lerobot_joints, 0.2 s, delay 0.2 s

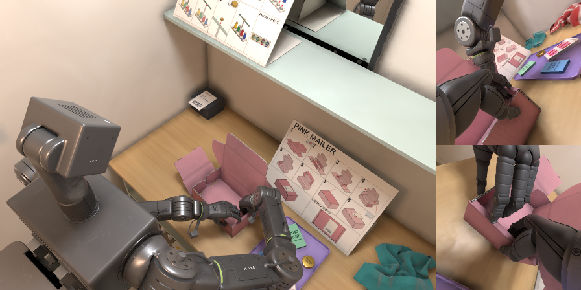R joints 48 31 -75 73 75 -53 -49, 505 -125 891, 3 -22 -97, 13 97 -22, 5, tips 13 29 103, 20 45 103, 4 47 102, -10 45 101, -23 48 91. L joints 5 8 -48 96 -3 -34 15, 426 -94 925, 30 -26 -92, -70 59 -40, 41, tips 13 -15 105, 18 -73 107, 3 -64 106, -10 -64 102, -23 -66 92. Torso joints 902. Base. Camera -63 -431 2052, 50 40 -77, 62 -78 0
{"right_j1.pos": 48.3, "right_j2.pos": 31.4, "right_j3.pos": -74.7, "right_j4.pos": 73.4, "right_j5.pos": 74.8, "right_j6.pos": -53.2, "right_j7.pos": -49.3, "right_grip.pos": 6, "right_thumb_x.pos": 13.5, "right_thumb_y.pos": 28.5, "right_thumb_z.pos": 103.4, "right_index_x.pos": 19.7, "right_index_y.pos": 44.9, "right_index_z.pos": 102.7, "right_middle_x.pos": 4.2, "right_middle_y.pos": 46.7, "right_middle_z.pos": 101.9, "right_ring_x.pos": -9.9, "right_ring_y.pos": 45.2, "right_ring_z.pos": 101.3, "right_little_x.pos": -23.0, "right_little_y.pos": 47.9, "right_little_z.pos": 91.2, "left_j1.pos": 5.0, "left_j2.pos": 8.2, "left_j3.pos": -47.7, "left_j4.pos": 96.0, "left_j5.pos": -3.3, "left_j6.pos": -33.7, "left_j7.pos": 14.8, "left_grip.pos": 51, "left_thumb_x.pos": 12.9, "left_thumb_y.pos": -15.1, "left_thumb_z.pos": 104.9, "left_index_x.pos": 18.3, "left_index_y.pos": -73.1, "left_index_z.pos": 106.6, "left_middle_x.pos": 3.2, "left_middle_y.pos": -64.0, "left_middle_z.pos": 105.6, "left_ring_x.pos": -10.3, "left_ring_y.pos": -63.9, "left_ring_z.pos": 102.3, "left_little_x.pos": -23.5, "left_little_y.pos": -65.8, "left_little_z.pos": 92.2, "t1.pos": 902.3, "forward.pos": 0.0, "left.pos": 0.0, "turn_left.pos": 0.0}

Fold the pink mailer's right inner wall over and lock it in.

{"right_j1.pos": 46.5, "right_j2.pos": 35.8, "right_j3.pos": -74.4, "right_j4.pos": 76.8, "right_j5.pos": 74.3, "right_j6.pos": -51.5, "right_j7.pos": -46.5, "right_grip.pos": 0, "right_thumb_x.pos": 15.7, "right_thumb_y.pos": 54.7, "right_thumb_z.pos": 91.1, "right_index_x.pos": 16.4, "right_index_y.pos": 30.7, "right_index_z.pos": 95.5, "right_middle_x.pos": 4.2, "right_middle_y.pos": 46.3, "right_middle_z.pos": 101.8, "right_ring_x.pos": -10.9, "right_ring_y.pos": 45.2, "right_ring_z.pos": 101.3, "right_little_x.pos": -23.0, "right_little_y.pos": 47.4, "right_little_z.pos": 91.2, "left_j1.pos": 7.7, "left_j2.pos": 6.7, "left_j3.pos": -50.7, "left_j4.pos": 92.0, "left_j5.pos": -0.9, "left_j6.pos": -34.7, "left_j7.pos": 13.1, "left_grip.pos": 32, "left_thumb_x.pos": 12.9, "left_thumb_y.pos": -15.1, "left_thumb_z.pos": 103.9, "left_index_x.pos": 16.9, "left_index_y.pos": -51.0, "left_index_z.pos": 104.0, "left_middle_x.pos": 3.2, "left_middle_y.pos": -64.1, "left_middle_z.pos": 105.6, "left_ring_x.pos": -10.2, "left_ring_y.pos": -64.0, "left_ring_z.pos": 102.3, "left_little_x.pos": -23.4, "left_little_y.pos": -66.0, "left_little_z.pos": 92.2, "t1.pos": 901.1, "forward.pos": 3.2, "left.pos": -5.4, "turn_left.pos": 2.8}
